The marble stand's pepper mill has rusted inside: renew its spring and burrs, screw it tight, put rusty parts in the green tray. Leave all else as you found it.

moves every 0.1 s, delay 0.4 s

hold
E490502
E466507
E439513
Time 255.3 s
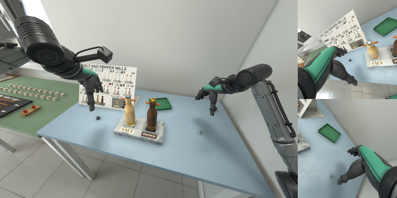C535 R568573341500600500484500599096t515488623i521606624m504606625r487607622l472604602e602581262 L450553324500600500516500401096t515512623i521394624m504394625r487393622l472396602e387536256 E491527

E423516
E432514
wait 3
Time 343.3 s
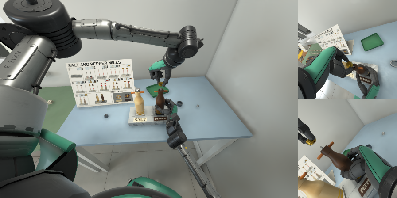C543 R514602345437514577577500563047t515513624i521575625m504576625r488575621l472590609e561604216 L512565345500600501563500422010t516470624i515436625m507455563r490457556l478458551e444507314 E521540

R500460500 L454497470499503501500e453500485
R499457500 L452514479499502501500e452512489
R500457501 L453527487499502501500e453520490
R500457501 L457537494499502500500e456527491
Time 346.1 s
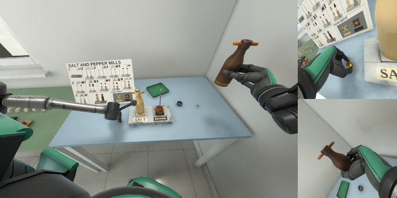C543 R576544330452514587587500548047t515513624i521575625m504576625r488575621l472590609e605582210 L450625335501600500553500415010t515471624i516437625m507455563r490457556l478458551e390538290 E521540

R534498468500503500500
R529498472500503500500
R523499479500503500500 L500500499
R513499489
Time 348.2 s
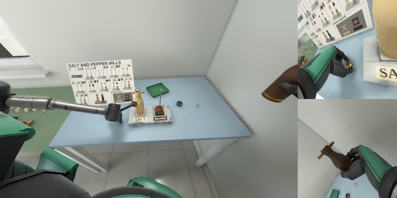C543 R603543307460513591592500540047t515513624i521575625m504576625r488574621l472590609e606570175 L450626335500600501553500415010t516471625i516437625m507455563r490457556l478458551e391538292 E521540

Lt501489497i501511497
Lt500497499i500503499
Lt500501500i500499500
Lt500501500i500499500
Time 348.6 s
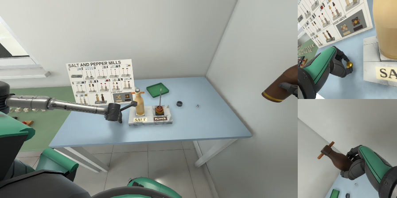C543 R603543307460513591592500540047t515513624i521575625m504576625r488574621l472590609e606570175 L450626335500600500553500415010t516471625i516437625m507455563r490457556l478458551e391538291 E521540

Lt500502500i500498500
Lt500502500i500498500
Lt500506500i500494500m500501502r500501502l500501501
Lt500511500i500489500m500501506r500502504l500501503
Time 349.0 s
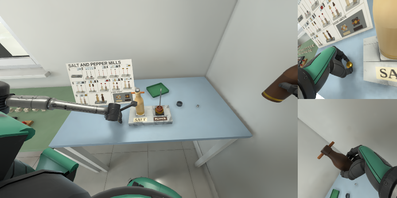C543 R603543307460513591592500540047t515513624i521575625m504576625r488574621l472590609e606570175 L450626335500600500553500415012t516472625i516435625m507455563r490457556l478458551e391538291 E521540

Rt500518497 Lt500513500i500486500r500503505l501502506
Li499491500m500500506r500501506l500501504
Lm499500506l500500502
Lt499501500r500499503l500500502
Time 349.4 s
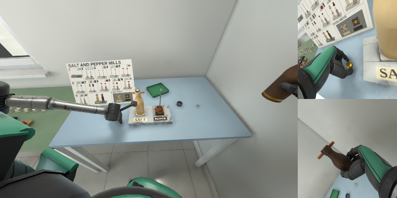C543 R603543307460514591592500540047t515513624i521575625m504576625r488574621l472590609e606570175 L450626335500600500553500415019t516477625i516430625m507456564r490458557l478459551e391538291 E521540

Lm500500503r500500502
hold
L500498500r500501501l500500502
L500490500r500500501
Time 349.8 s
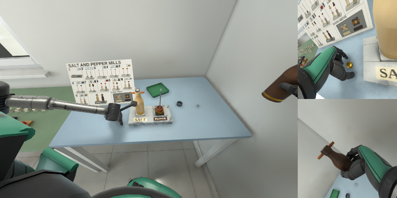C543 R603543307460513591592500540047t515514624i521575625m504576625r488575621l472590609e606570175 L450626335500600500553500415035t516488625i515419625m506456572r490459563l478460556e391538291 E521540

L501480499l501500501
L504472494l501501501
L509471487
L517477478
L525485471
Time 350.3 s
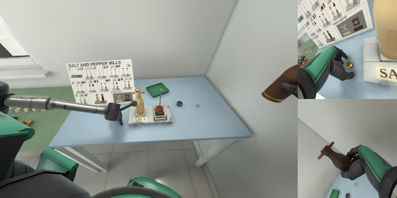C543 R603543307460514591592500540047t515514624i521575625m504576625r488575621l472590609e606570175 L450625335500600501553500415035t515488625i515419625m506456574r490460565l478460559e390538291 E521540

L534490466501499499500
L540490466502498498500e533501535
L545490470503496496500e542501540
L547489476504495494500
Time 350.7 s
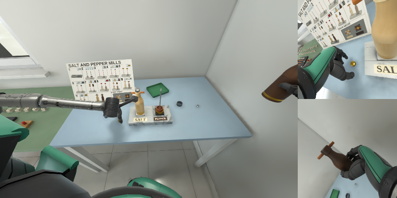C543 R603543307460513591592500540047t515514624i521575625m504576625r488575621l472590609e606570175 L454614330501600501553500415035t515488625i515419625m506456574r490459566l479461560e389537289 E521540

L550489483505494493500
L552489491507493491500
L552489500508491490500e554509523
L550490508509491489500e548506517
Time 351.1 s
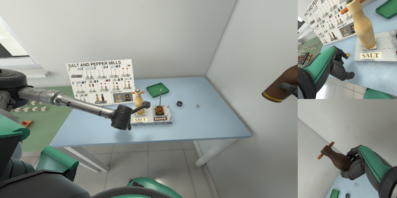C543 R603543307460514591592500540047t515514624i521575625m504576625r488575621l472590609e606570175 L469610317504600504556501417035t515488625i515419625m506456574r490459566l479461560e401537301 E521540

L544492516508491489500e538504511
L536496524507493490500e525503506
L524500536505495493500e511500502
L514504546504497496500e502499500
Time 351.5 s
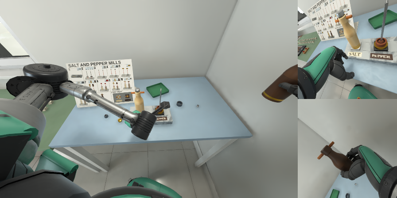C543 R603543307460514591592500540047t515514624i521575625m504576625r488575621l472590609e606570175 L490606313514598514564502423035t515488625i515419625m506456574r490459566l479461560e422541313 E521540

L507508550e496497500
L505508547501500499500e497498500
L507506537e501497501
L508504525
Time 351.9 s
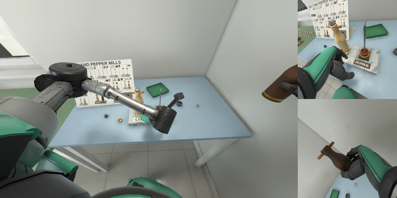C543 R603543307460513591592500540047t515514624i521575625m504576625r488575621l472590609e606570175 L505604323524593526572500431035t515488625i515419625m506456574r490459566l479461560e434542317 E521540

L505502512
hold
hold
hold
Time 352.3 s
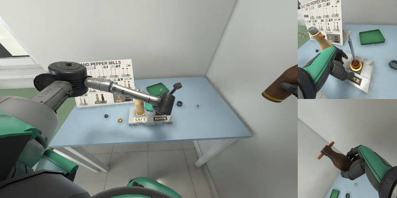C543 R603543307460514591592500540047t515514624i521575625m504576625r488575621l472590609e606570175 L509606341526593527573500432035t515488625i515419625m506456574r490459566l479461560e434542317 E521540

hold
L500500501
hold
hold
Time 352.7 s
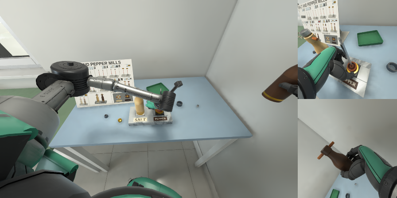C543 R603542307460513591592500540047t515514624i521575625m504576625r488575621l472590609e606570175 L510607344526593528573500431035t515488625i515419625m506456574r490459566l479461560e435542317 E521540

L500500500i500501500
L502505501t500498500i500502500
L504511503t501493499i501507499m500500499r500500499l500500499
L504515503t500499500i500502500m500501500r499500500
L503515502t500500499i500499500l500499500
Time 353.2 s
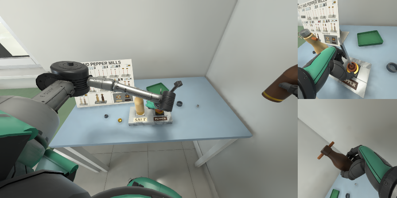C543 R603543307460513591592500540047t515514624i521575625m504576625r488575621l472590609e606570175 L510607344526593528573500431035t515488625i515419625m506456574r490459566l479461560e435542317 E521540

L501509501t500502500m500500501r500500501l500500501
L500503500
hold
hold
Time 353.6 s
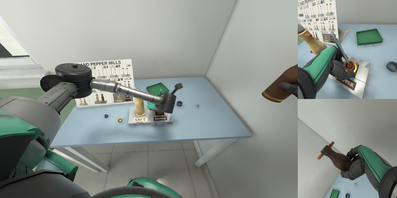C543 R603543307460514591592500540047t515514624i521575625m504576625r488575621l472590609e606570175 L512612345526593528573500431030t515484625i515423625m506457574r490460566l479461559e437543317 E521540

Lt500494500i500505500
hold
Lt500495500i500505500
Lt500496500i500504500
Lt500501500i500504500
Li500501500
